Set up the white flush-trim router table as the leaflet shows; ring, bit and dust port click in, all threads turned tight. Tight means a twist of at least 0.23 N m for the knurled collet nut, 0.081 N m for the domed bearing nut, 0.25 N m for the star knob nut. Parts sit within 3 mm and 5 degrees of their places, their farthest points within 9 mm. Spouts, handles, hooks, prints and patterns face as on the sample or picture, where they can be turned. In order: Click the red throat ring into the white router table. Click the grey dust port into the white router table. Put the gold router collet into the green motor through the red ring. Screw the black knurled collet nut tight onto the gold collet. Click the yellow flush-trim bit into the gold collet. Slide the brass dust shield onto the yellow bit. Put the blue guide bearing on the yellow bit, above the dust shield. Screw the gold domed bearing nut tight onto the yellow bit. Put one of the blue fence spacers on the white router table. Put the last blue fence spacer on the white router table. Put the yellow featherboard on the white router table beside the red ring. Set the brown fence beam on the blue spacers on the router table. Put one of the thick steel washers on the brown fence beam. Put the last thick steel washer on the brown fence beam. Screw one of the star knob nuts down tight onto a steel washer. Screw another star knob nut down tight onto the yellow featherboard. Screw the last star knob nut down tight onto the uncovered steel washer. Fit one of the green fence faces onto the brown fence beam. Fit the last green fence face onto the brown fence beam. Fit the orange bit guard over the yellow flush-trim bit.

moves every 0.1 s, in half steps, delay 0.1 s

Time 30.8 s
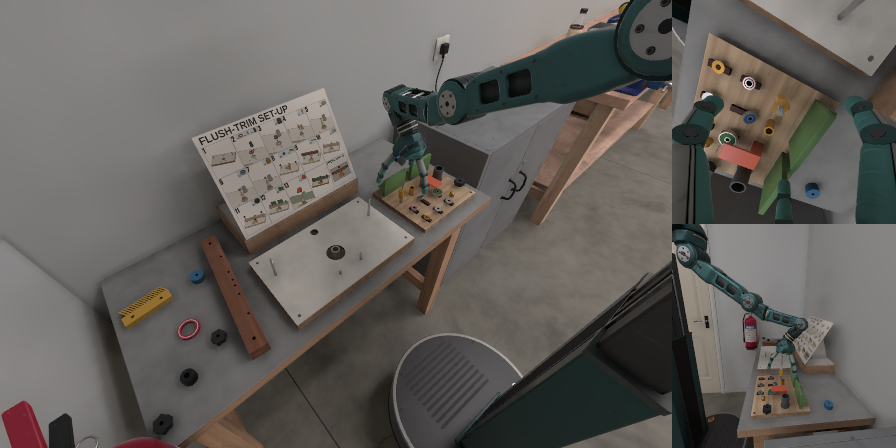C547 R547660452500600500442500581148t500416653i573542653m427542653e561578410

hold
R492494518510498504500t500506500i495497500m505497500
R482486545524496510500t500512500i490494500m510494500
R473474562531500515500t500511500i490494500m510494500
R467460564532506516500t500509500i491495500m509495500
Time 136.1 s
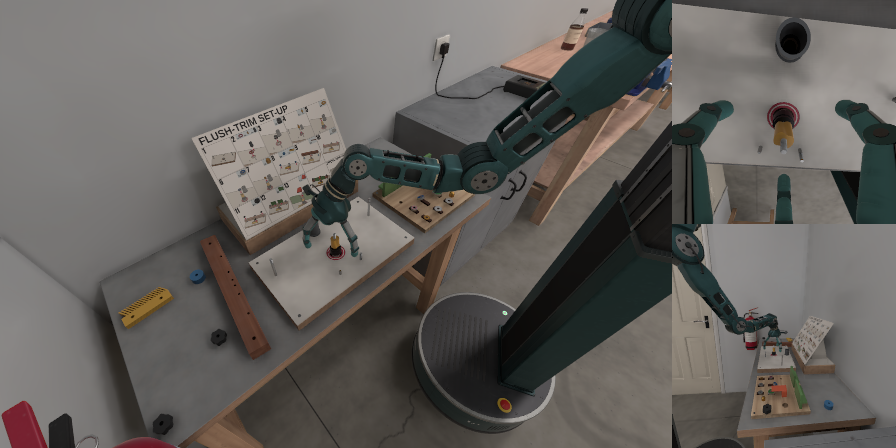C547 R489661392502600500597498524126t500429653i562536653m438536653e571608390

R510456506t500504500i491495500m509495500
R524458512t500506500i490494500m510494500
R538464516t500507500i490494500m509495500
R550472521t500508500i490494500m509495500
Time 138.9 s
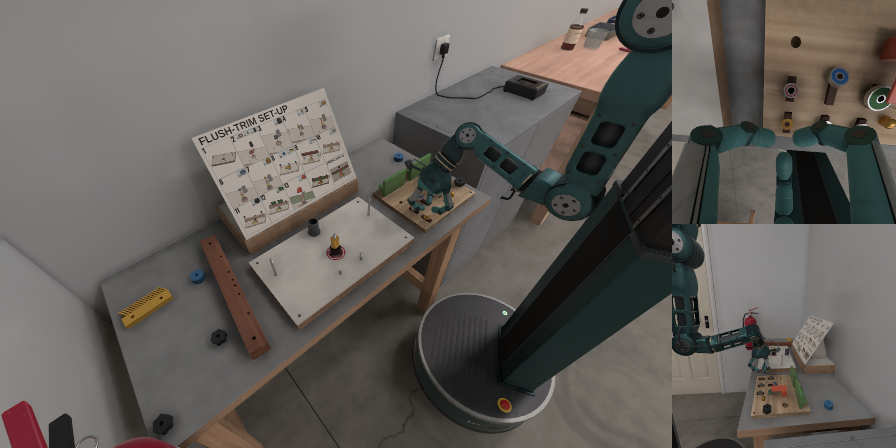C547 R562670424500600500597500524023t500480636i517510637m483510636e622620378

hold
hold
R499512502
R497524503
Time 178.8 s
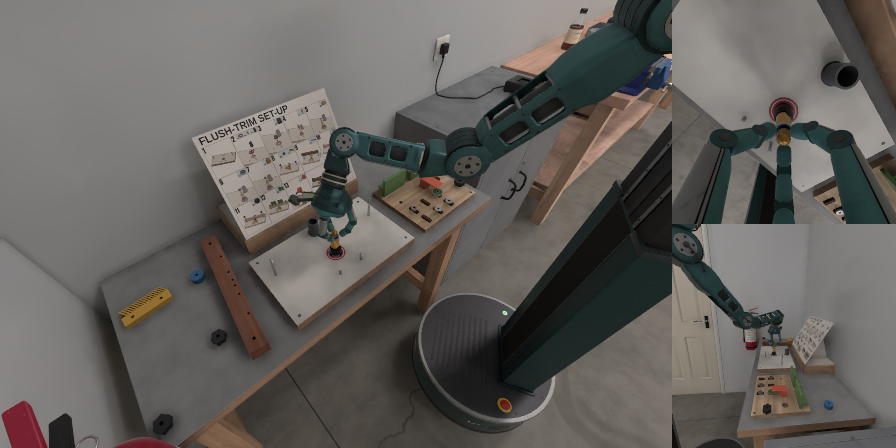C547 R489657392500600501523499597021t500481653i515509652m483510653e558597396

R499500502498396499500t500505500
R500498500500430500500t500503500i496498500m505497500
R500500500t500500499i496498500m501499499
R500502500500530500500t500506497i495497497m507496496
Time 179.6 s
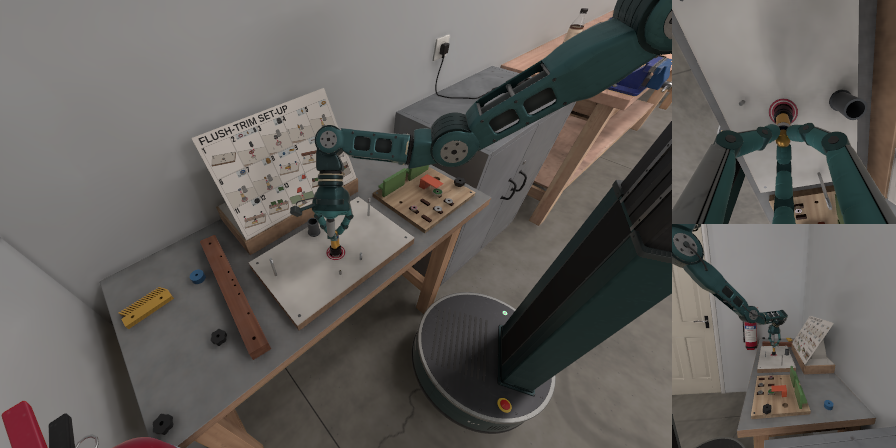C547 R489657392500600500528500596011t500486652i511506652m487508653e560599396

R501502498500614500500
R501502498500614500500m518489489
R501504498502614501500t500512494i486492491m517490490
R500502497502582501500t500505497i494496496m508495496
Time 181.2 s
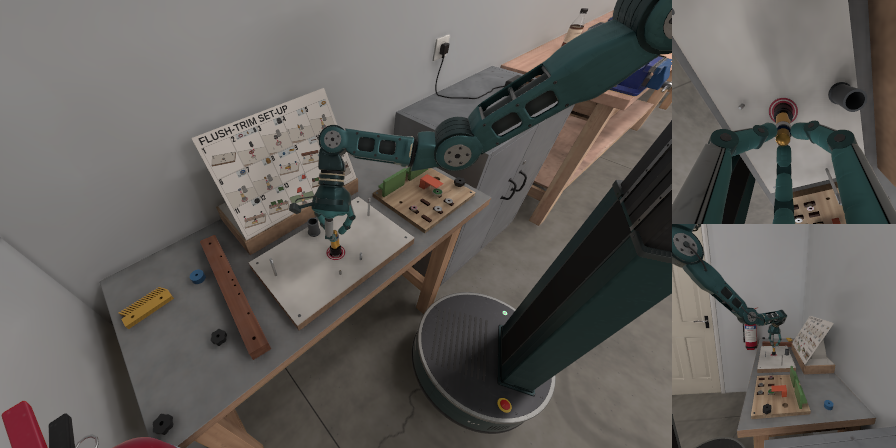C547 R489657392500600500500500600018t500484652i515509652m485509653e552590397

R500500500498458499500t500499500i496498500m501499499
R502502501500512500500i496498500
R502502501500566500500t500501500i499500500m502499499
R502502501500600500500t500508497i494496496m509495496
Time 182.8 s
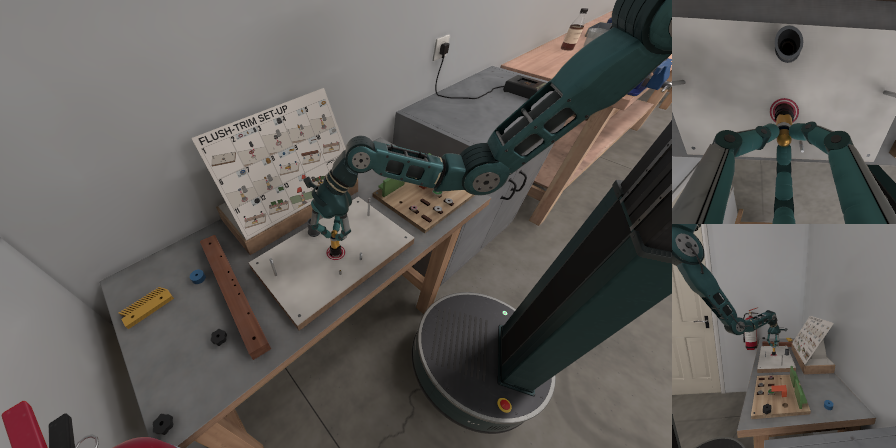C547 R489657392501600500595500530017t500483652i514508652m485509652e570607391

R499500502499388502500t500498500m498501500
R499498502499386502500
R499500502500384500500t500499500i501501500
R497500500500386500500t500504500i497498501m504498500
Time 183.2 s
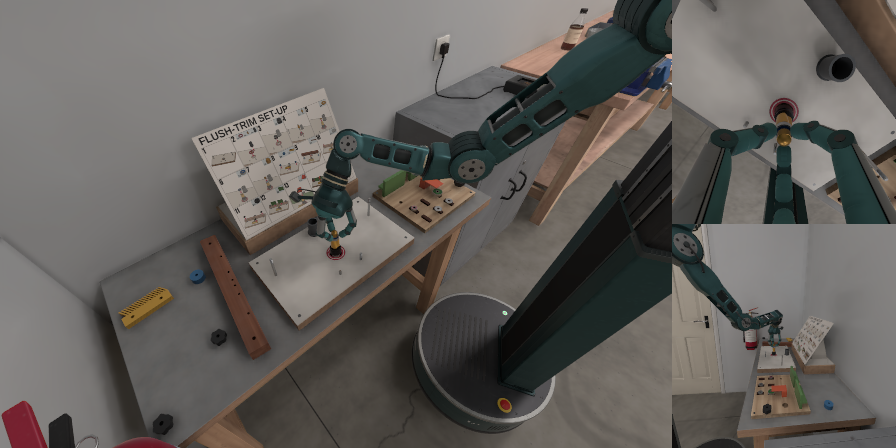C547 R489657392500600500535500594022t500481652i516509652m483510652e560599396

R497498500500392500500
R498498499498408499500t500504500
R501500498498446499500t500499500i495497500m504498500
R502500501500494500500t500499500i495497500m500500499
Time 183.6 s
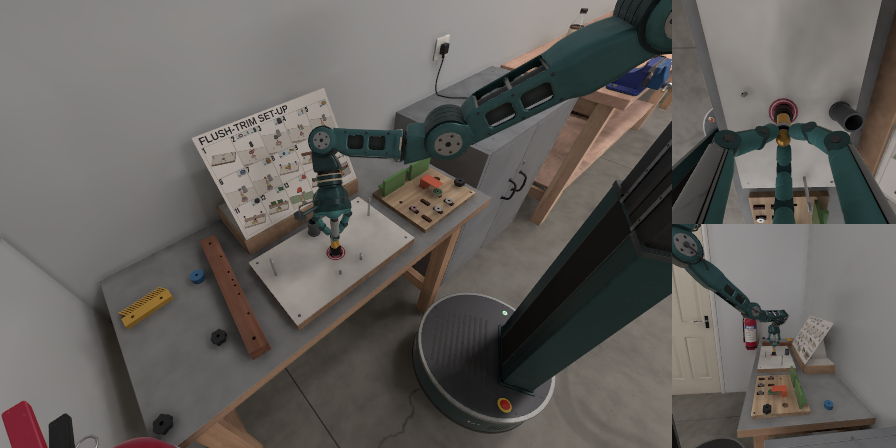C547 R489657392500600500475500597016t500484652i513508653m485509653e548585397

R502502501500550500500t500501500i498499499m501499499
R502504501500590500500t500507498i492496495m508495496
R503504500500610500500t500512495i486492491m515491493
R503502500500616500500t500514492i482490488m518489489
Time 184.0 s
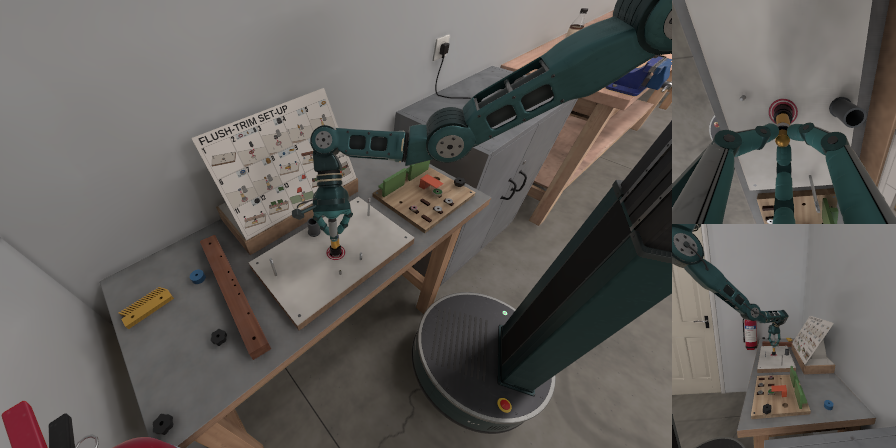C547 R489657392500600500525500597012t500485652i511506652m487508652e558597396

R501502498500616500500t500514493i483490489
R501502498500616500500m517490490
R503502497502616501500
R500502497500604503500
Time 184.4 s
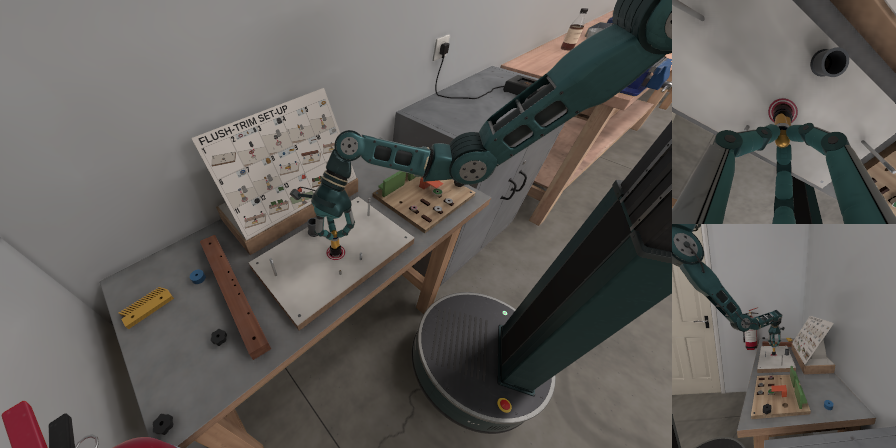C547 R489657392501600500589499546011t500485652i511506652m487507652e569606391

R498502496500564503500
hold
R497502497502506501500
hold
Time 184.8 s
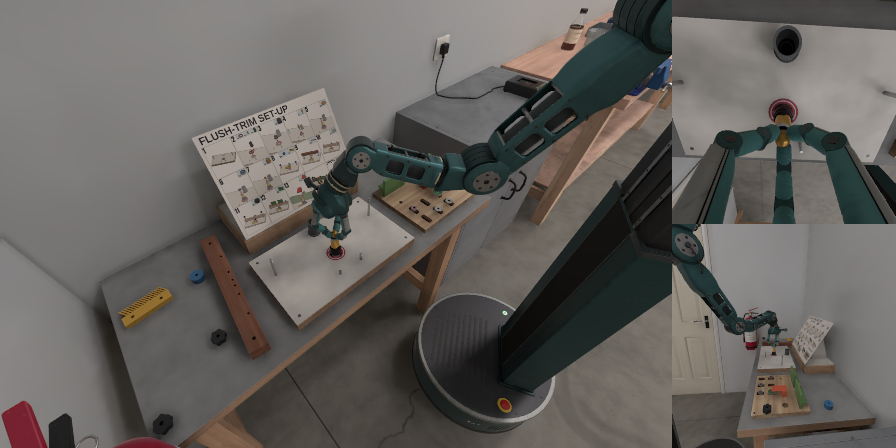C547 R489657392500600500598500520011t500486652i511506652m487507652e572608389

hold
R498500496t500509495i488493493m512493493
R498498496t500503499i496498498m504498498
R497498497t500499500i501500500m499500500
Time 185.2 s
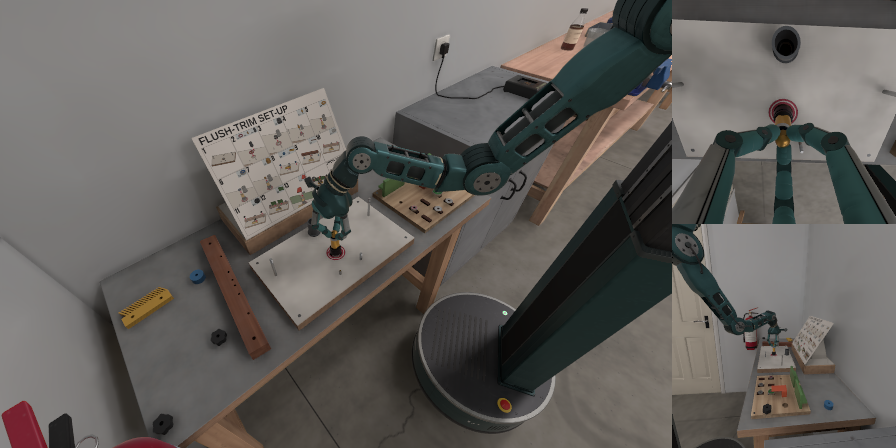C547 R489657392500600500598500519012t500485652i511506652m487507652e572608389

R497498497500492500500t500499500m499501500
R500498497500454500500t500498500i501501500m499501500
R498500499500412500500t500498500i501501500m498501500
R497500500500390500500t500497500i502501499
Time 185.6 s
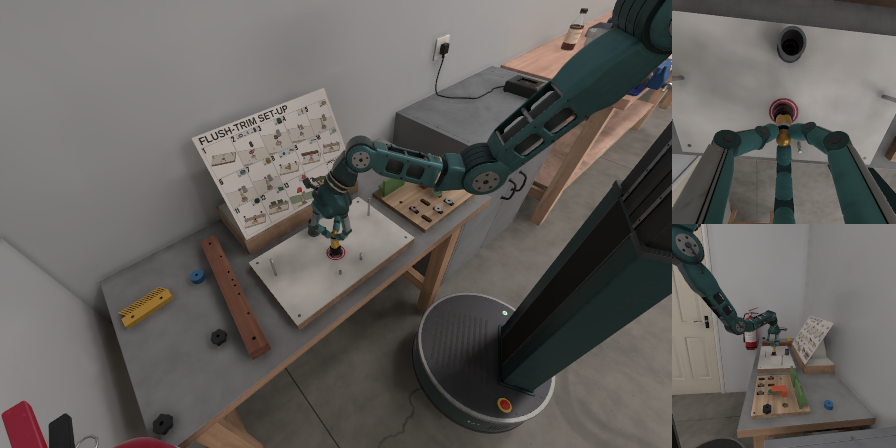C547 R489657392500600501587500549018t500483652i514508653m485509652e570607391

R499500502498384499500
R499500502498386499500
R499498502499386502500t500503500i498499500m502499500
R498498499499390502500t500505500i497498500m504498500
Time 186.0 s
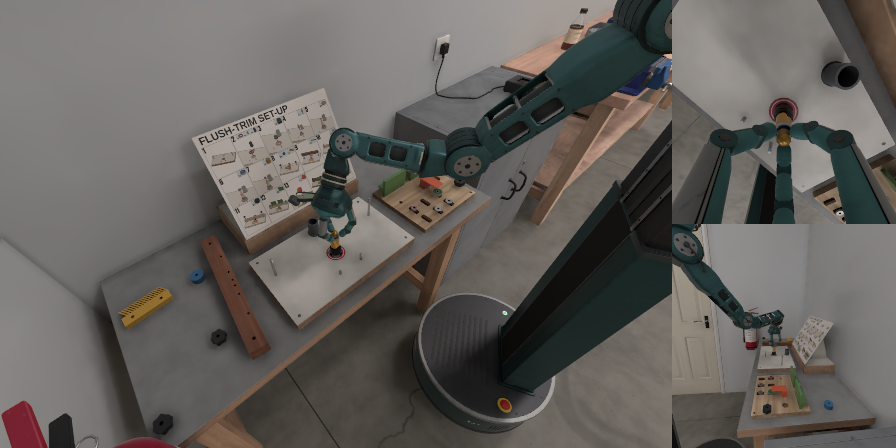C547 R489657392500600501523499597020t500481652i515509652m484509652e558597396

R498498499500396500500t500505500
R498500499498430499500t500505500i496498500m504497500
R500500500t500502499i498499499m503498498
R502502501500528500500t500507496i491495495m511494494
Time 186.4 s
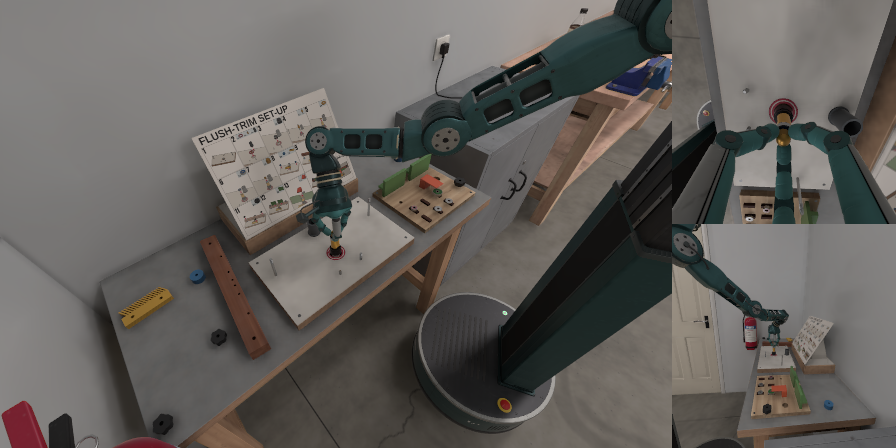C547 R489657392500600500473500596014t500485653i513507653m486508653e547584397

R502504501502578501500t500512493i485492490m517490489
R502502501500606500500t500514493i484491490m518490489
R500502500500614500500
R501502498500616500500
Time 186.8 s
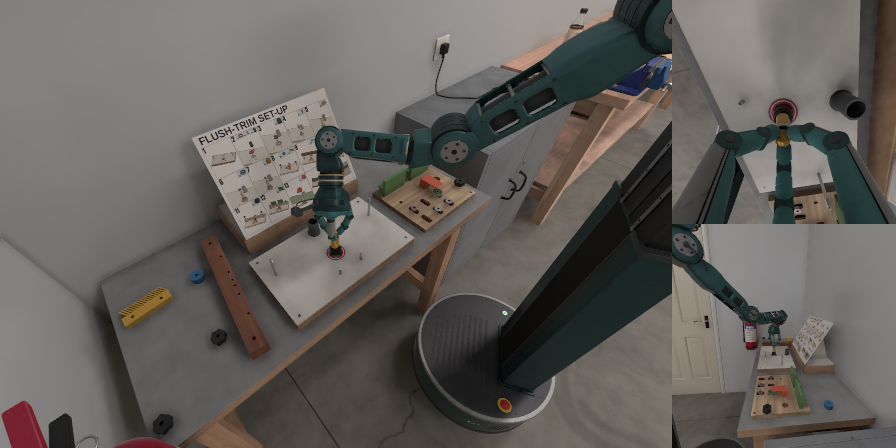C547 R489657392501600500538500593012t500485652i511506651m487507652e560599396

R501502498502614501500
R501502498502614501500
R500502497500614500500t500512493i487492492m515491491
R498500499499582502500t500506498i494497497m507496497
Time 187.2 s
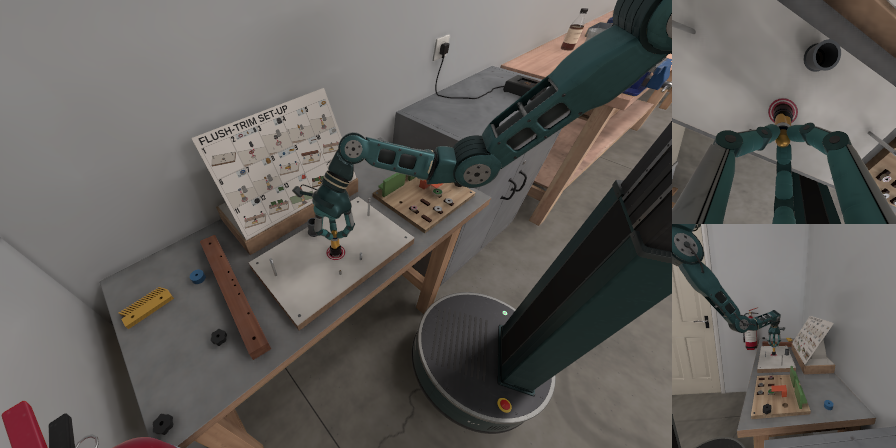C547 R489657392501600500594499535012t500486652i511506651m487507652e570607390

R498498499500538503500t500499500i500500501m500500501
Ri501500500m499500500
R498498499501498498500t500498499i501501499m499501499
R498500499500466497500t500498500i501501499m499501499
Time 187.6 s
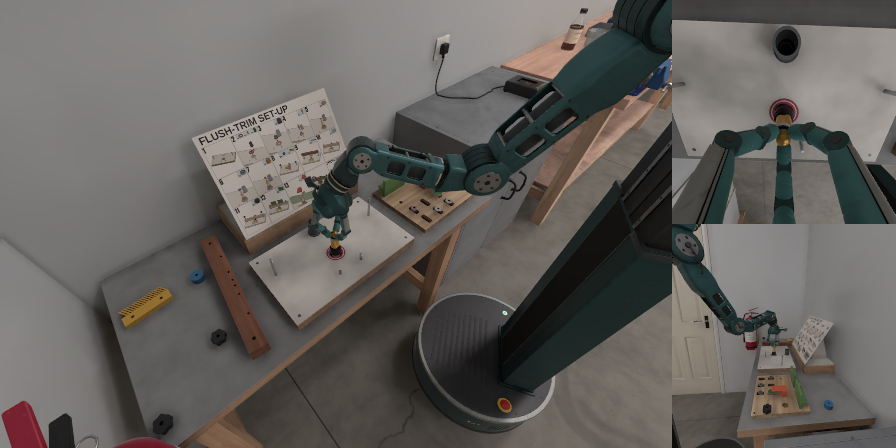C547 R489657392499600500598501519016t500484652i513508652m485508653e572608389

R498500499500422500500t500497500i502501499m498501499
R500500500500394500500
R500500500500386500500
R499498502500384500500
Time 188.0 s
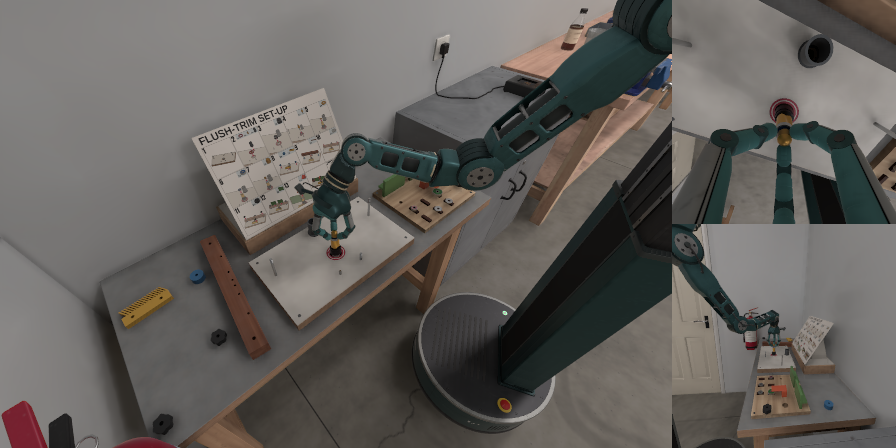C547 R489657392500600501565499576020t500481652i515509651m484509652e566604393

R499500502497386500500t500501501i502501502m499500501
R499500502498388499500t500504501i499499502m503498501
R499500502500392500500t500505500i498499501
R498498499500418500500t500506499i496497500m504497500
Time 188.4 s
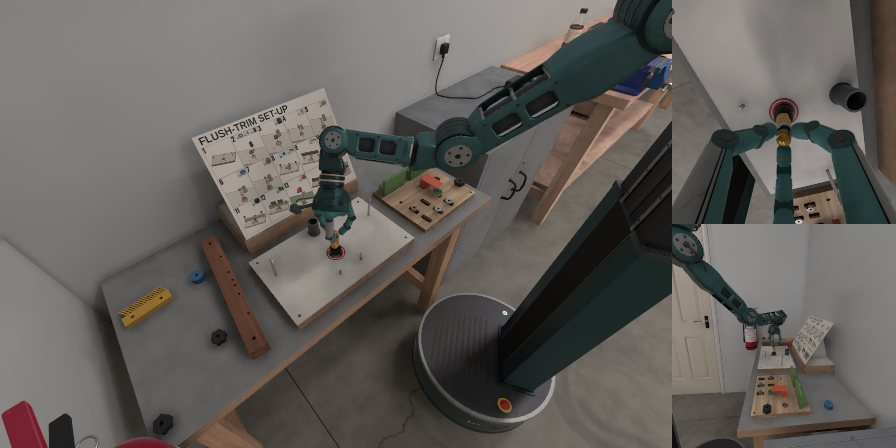C547 R489657392500600501499499600019t500483653i516509653m484509653e552590397

R500500500498458499500t500502499i495497500m505497500
R502500501500512500500m501499499
R502502501500566500500t500504498i497498498m505497497
R502502501500598500500t500510495i491495494m511493493
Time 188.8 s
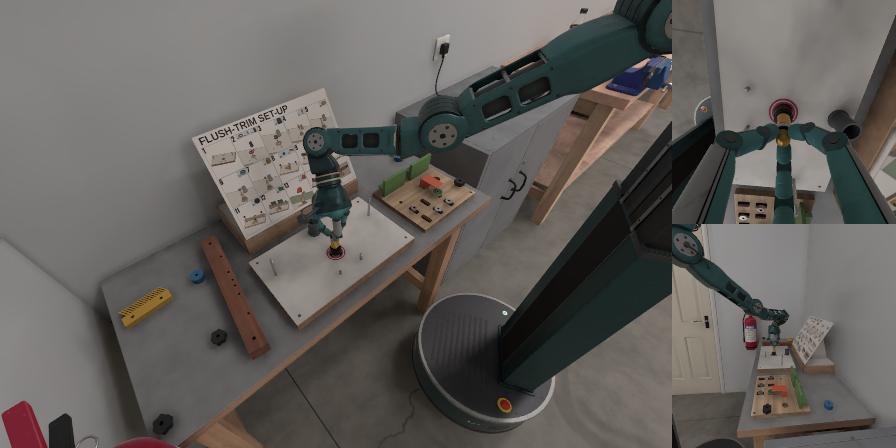C547 R489657392500600500492500600014t500484653i512507653m486508653e552590397

R502502501500612500500t500515493i485491490m517490490
R501502498500614500500t500516492i484490489m518489489
R501502498500616500500i485491490
R501502498500614500500
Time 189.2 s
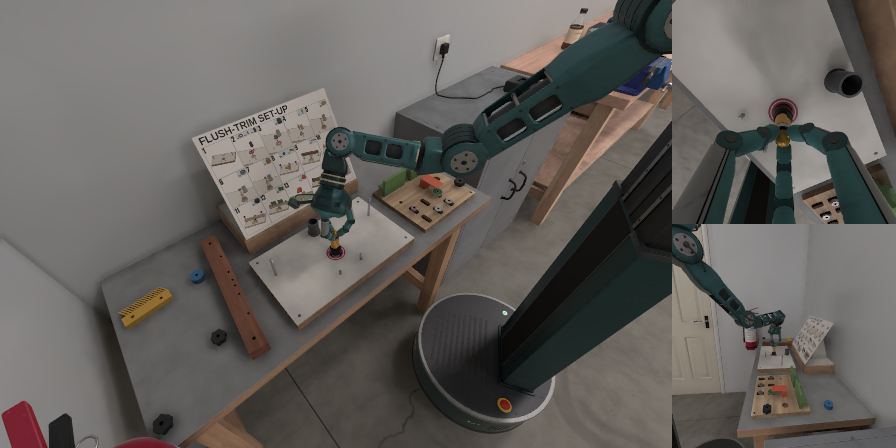C547 R489657392501600500567499574011t500486652i511506652m487507652e566603394

R500502497502614501500i485491491m517489490
R500500497502594501500t500509496i491495495m510494495
R498498499500550503500t500501500i499499500m501499500
R498496499500516500500t500499500i501500500m499500500
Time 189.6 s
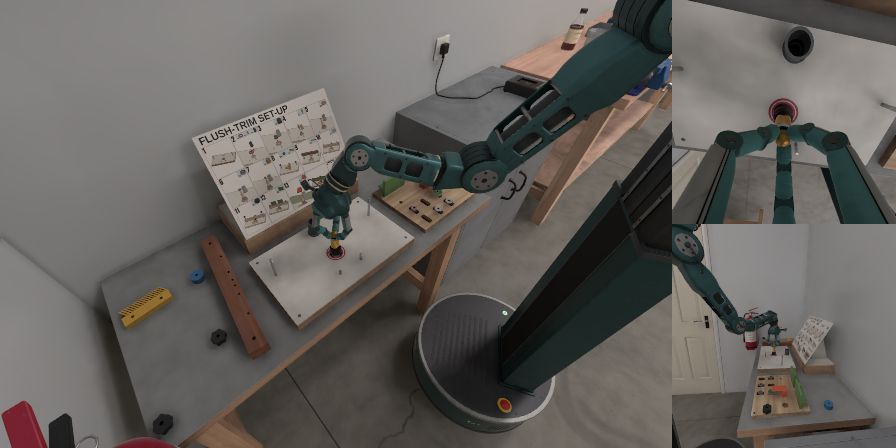C547 R489657392500600500598500520013t500485653i512507652m487508653e572608389

Rt500498500i501500500m499501500
R498500499501478498500t500498499i501501499m499501499
R498500499500434500500t500497499i501501499m498501499
R500500500500400500500t500497500i502501499
